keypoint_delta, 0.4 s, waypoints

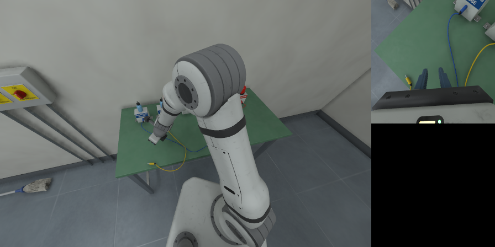R -179 636 379, -37 91 16, 46 3 89, 27. Base. Head 16 52. Camera 735, 0 78 62, 100 0 0

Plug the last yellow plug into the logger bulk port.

R492510430506500470476498479 B500500500 E499500
